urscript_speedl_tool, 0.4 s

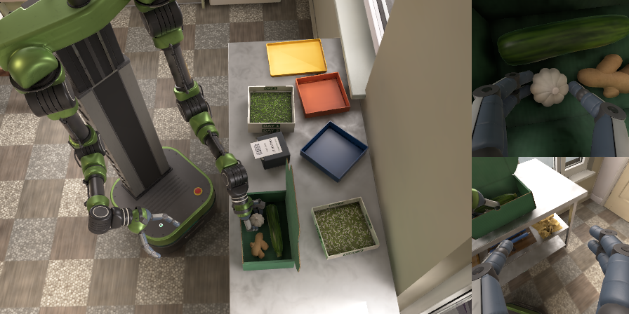R -315 1469 514, 73 55 -40, -48 1 -88, 112, tips 0 -65 146, 12 63 147, -12 63 147. L 4 1603 632, 40 91 -8, -18 0 -98, 50, tips 0 34 146, 12 -32 147, -12 -34 147. Base. Camera 1634, -4 87 49, 100 5 0

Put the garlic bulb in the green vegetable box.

speedl(in_tool([0.085, 0.041, 0.083, 0.01, 0.28, 0.00]), a=5) # right
rq_move(94) # right
set_thumb([0.000, 0.039, 0.000]) # right
set_index([0.000, -0.038, -0.001]) # right
set_middle([0.000, -0.038, -0.001]) # right
speedl(in_tool([0.055, -0.004, -0.109, -0.01, 0.02, 0.02]), a=5) # left
rq_move(126) # left
set_thumb([0.000, 0.021, 0.001]) # left
set_index([0.000, -0.022, 0.000]) # left
set_middle([0.000, -0.018, 0.000]) # left
set_base([0.000, 0.000, 0.000])
